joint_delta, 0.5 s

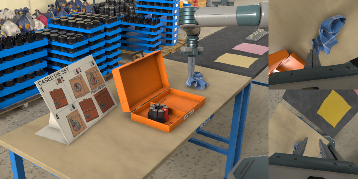R joints 105 42 -97 113 -78 88 -50, 548 -198 1120, 0 1 -100, -87 -50 0, 52. L joints 88 28 -113 100 -94 80 -140, 553 175 881, -12 20 -97, -55 -83 -10, 2. Torso joints 783. Base. Camera -256 1838 1589, 54 -74 -40, -81 -59 0

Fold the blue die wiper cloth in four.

R419362467527398419667492 L457651566539528356495498 T502 B500500500
